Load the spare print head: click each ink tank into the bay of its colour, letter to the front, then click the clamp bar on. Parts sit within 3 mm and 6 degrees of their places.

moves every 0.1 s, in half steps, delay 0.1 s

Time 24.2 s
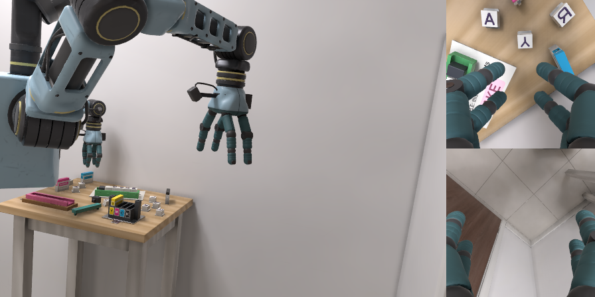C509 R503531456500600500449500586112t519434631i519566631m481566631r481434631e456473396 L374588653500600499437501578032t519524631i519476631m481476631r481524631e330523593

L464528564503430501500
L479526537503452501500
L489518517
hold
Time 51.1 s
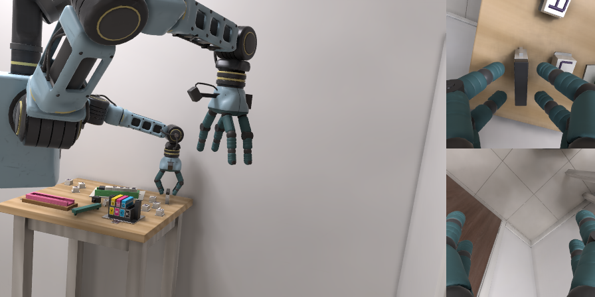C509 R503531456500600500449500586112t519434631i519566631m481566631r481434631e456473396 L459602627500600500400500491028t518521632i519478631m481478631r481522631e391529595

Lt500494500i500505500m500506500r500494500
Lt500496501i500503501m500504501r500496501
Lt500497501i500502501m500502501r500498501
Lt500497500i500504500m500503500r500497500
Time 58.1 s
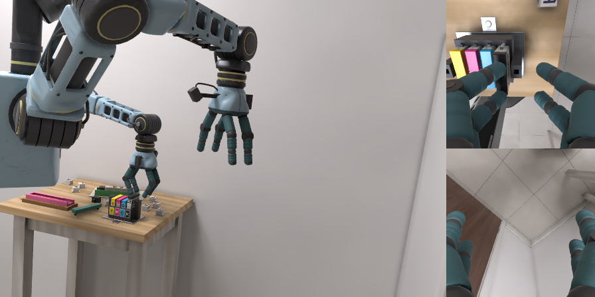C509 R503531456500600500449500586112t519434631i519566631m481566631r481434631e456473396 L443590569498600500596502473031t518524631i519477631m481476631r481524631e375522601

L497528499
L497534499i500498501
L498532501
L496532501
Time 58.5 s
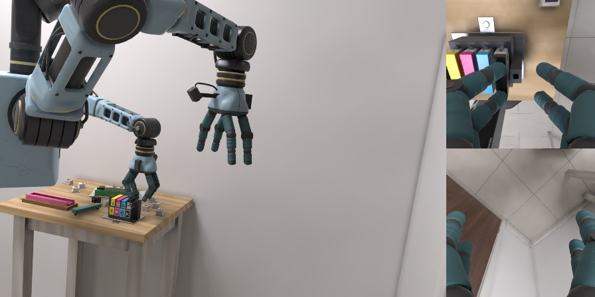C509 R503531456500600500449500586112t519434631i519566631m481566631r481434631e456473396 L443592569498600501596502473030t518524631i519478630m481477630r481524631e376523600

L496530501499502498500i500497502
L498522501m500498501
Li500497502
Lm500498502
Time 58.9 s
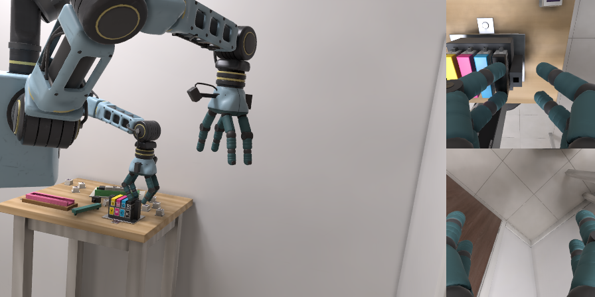C509 R503531456500600500449500586112t519434631i519566631m481566631r481434631e456473396 L442594569497600501596503472030t518524631i519477630m481477630r481524631e376524600

hold
Li500496503
L498512501t500504500i500492503m500494502r500503500
L498502501i500491503m500493502
L492488503i500491502m500492502r500503500
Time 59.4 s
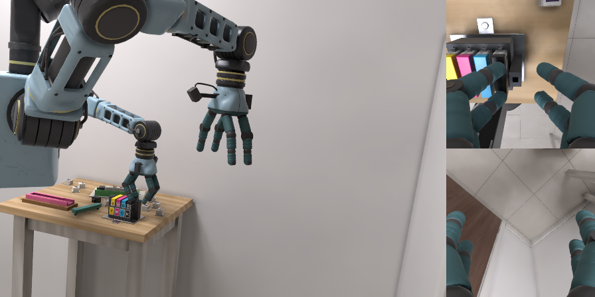C509 R503531456500600500449500586112t519434631i519566631m481566631r481434631e456473396 L443594568497600501596503472035t518526631i519476631m481475631r481526631e376524600

L482476504499502496500i500491502
L458466507499506496500i500492501m500497501
L425462510499512498500i500501499m500501499
L393470515499518498500i500504499m500503499
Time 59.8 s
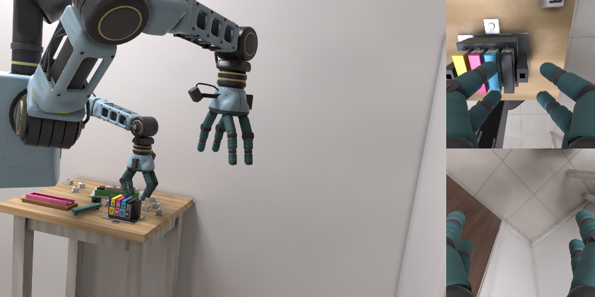C509 R503531456500600500449500586112t519434631i519566631m481566631r481434631e456473396 L437590570499600501595501469044t518528631i519467633m481469632r481527631e369522601

L371482521498522501500
L358494524498522501500i500503499
L353502523498522501500
L361518520500522500500
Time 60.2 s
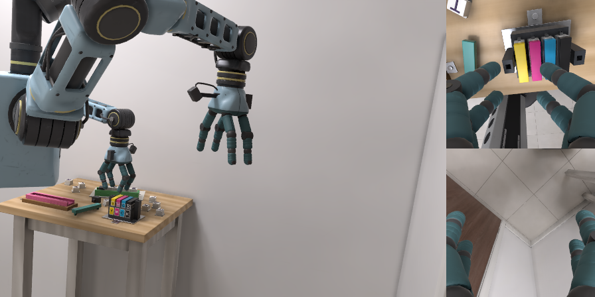C509 R503531456500600500449500586112t519434631i519566631m481566631r481434631e456473396 L416588574500600500591500458040t518528631i519472632m481472632r481527631e344523599

L376542517500522500500
L407558512501518502500e403508450
L441562508501512502500e449510470
L472548504
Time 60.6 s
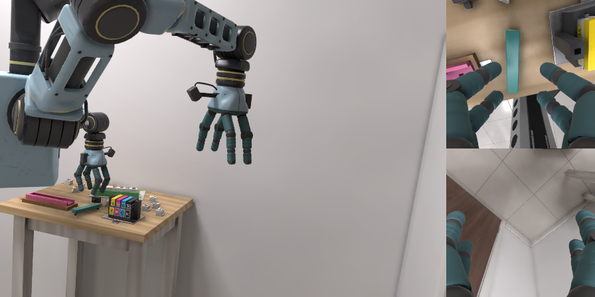C509 R503531456500600500449500586112t519434631i519566631m481566631r481434631e456473396 L399596576501600500586500449039t518528631i519472631m481472632r481527631e325524591

hold
L496512499500502500500
hold
hold
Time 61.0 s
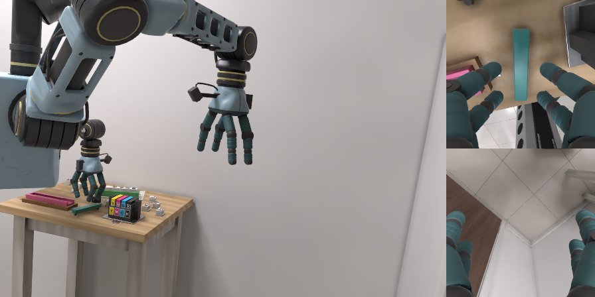C509 R503531456500600500449500586112t519434631i519566631m481566631r481434631e456473396 L398599576500600500585500447039t518528631i519472631m481472632r481527631e325524590

hold
L499516498500498500500
L499534498
L499548498
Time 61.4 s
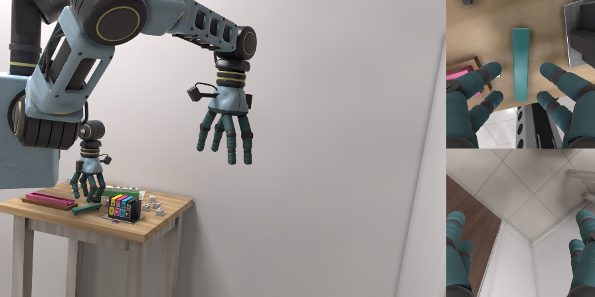C509 R503531456500600500449500586112t519434631i519566631m481566631r481434631e456473396 L398602576500600500585500448039t518528631i519472631m481472632r481527631e326524591

L499550498
L497536499
L497520499
hold
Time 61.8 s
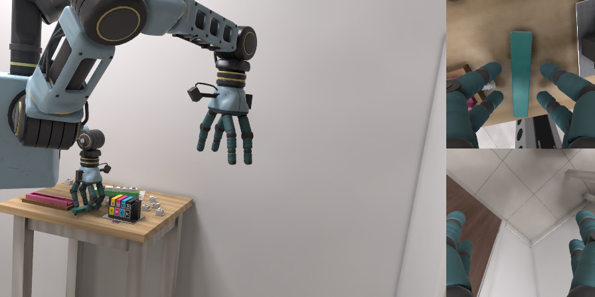C509 R503531456500600500449500586112t519434631i519566631m481566631r481434631e456473396 L398608576500600500585500448039t518528631i519472631m481472632r481527631e328525592

hold
hold
Lt500494500i500506500m500507500r500493500
Lt500497499i500502499m500503499r500497499
Lt500494499i500509498m500510498r500491498
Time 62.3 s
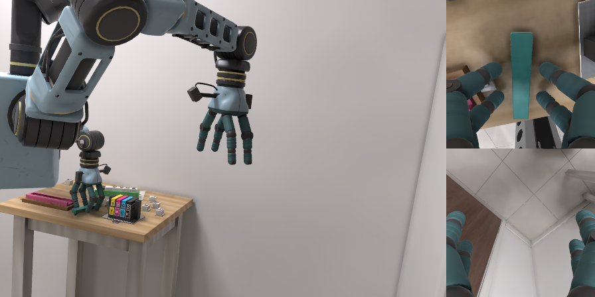C509 R503531456500600500449500586112t519434631i519566631m481566631r481434631e456473396 L398609576500600500585500448033t518524631i519475631m481475631r481524631e328525592

Lt500495500i500505500m500506500r500494500
Lr500496500
Lt500496501i500503501m500504501r500497501
Lt500496500i500504500m500504500r500497500
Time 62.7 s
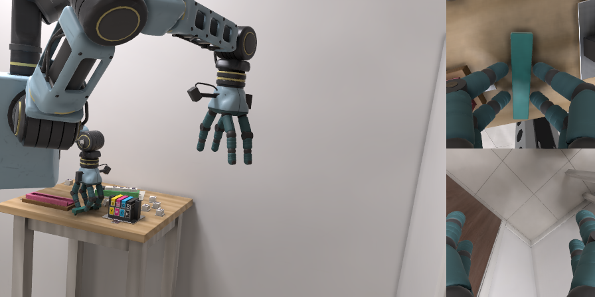C509 R503531456500600500449500586112t519434631i519566631m481566631r481434631e456473396 L398609576500600500585500448023t518519631i519480631m481481631r481519631e328525592

Lt500499500i500502500r500498500
Lt500494498i500510497m500510497r500490497
Lt500490496i500516494m500517493r500484494
L499496498t500487495i500519492m500520491r500480492
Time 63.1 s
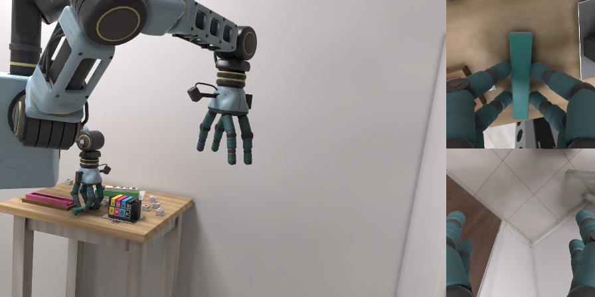C509 R503531456500600500449500586112t519434631i519566631m481566631r481434631e456473396 L398609576500600500585500448016t518516630i519484630m481485631r481516631e328525592

L499482498i500517493
L499462498t500489496i500516493m500518492
L502434499500508500500
L506412498500520500500
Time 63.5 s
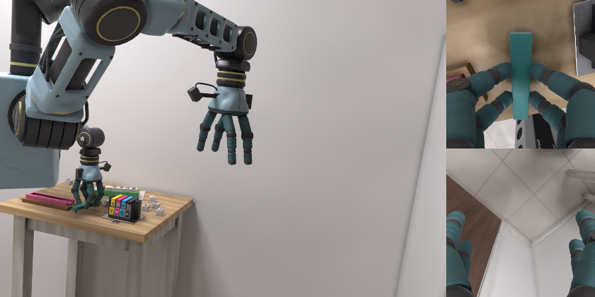C509 R503531456500600500449500586112t519434631i519566631m481566631r481434631e456473396 L398603576500600500585500447015t518515630i519485630m481485631r481516631e326524591

L518406498500546500500
L534412494501572502500
L559440492501588502500
L581468488500596500500
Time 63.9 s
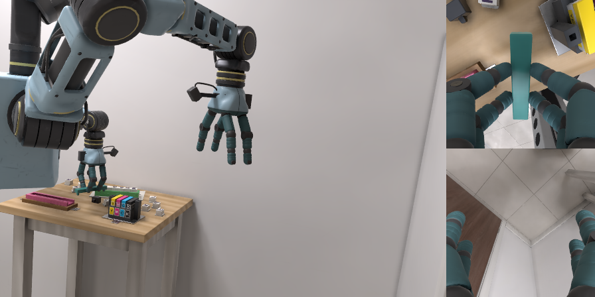C509 R503531456500600500449500586112t519434631i519566631m481566631r481434631e456473396 L403589576500600500563500422015t518515630i519485630m481485631r481516631e329523593

L595488487500598500500e613494549
L599496486500598500500e619492540
L597500486499594498500e615492531
L591504486499588498500e605494520
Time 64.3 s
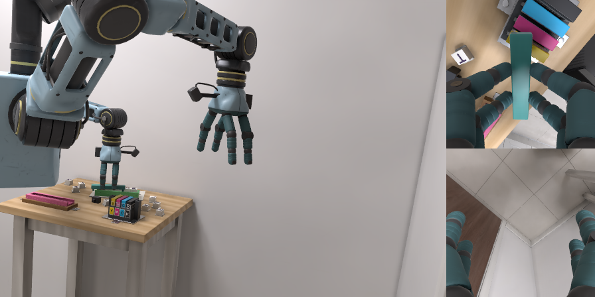C509 R503531456500600500449500586112t519434631i519566631m481566631r481434631e456473396 L419588574499600500512500401015t518515630i519485630m481485631r481516631e348522600

L572508489499572498500e582496511
L552510492499556498500e560498506
L528508496
L512504498501516497500
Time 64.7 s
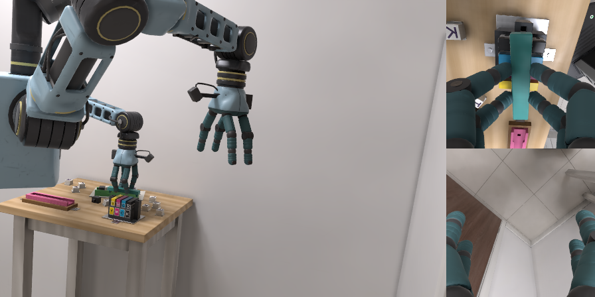C509 R503531456500600500449500586112t519434631i519566631m481566631r481434631e456473396 L429589573499600500477500403015t518515630i519485630m481485631r481516631e359522602

hold
hold
hold
L498500501500500500500
L500502500
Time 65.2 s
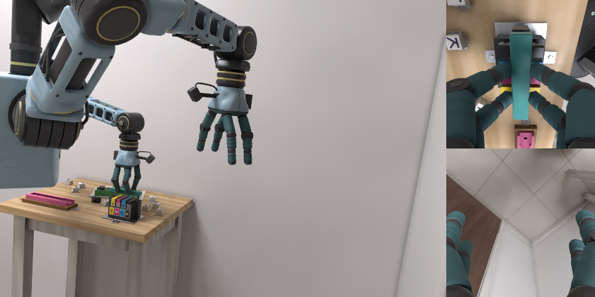C509 R503531456500600500449500586112t519434631i519566631m481566631r481434631e456473396 L430590573500600500474500403015t518515630i519485630m481485631r481516631e360522602

L500504500
L499508498500502500500
L497510499
L497510499
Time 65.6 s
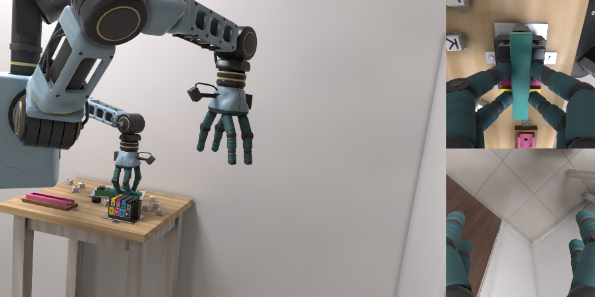C509 R503531456500600500449500586112t519434631i519566631m481566631r481434631e456473396 L430591573500600500474500404015t518515630i519485630m481485631r481516631e360522602

L497510499
L499508498
L499506498
hold
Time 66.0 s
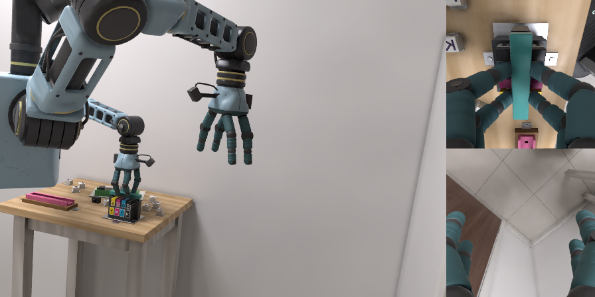C509 R503531456500600500449500586112t519434631i519566631m481566631r481434631e456473396 L430593572500600500473500404015t518515630i519485630m481485631r481516631e360523602

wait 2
L498498501t500492497i500512495m500514494r500486494
L498496501t500497499i500504498m500505498r500495498
L498492501t500501500i500499500m500499500r500501500
L497488499t500503500i500497500m500497500r500503500
